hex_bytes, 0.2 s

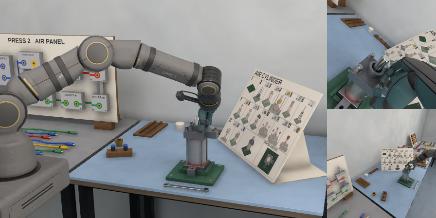R 107 466 1377, -17 98 5, 31 0 95, 6, tips 15 26 90, 15 52 92, 6 36 62. Base. Camera 1414, -1 27 96, 100 2 0

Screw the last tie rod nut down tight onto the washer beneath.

8027FF7F880A8007C5FD380080080080D7EA801800800800800800800
